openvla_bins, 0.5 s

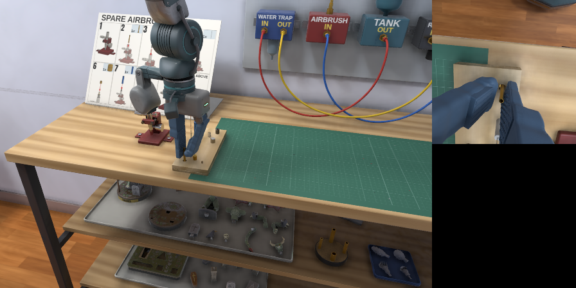R -74 16 728, 0 87 49, -90 -21 37, 10. Camera 417, 1 -87 -50

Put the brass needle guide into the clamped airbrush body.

128 128 128 128 128 128 0
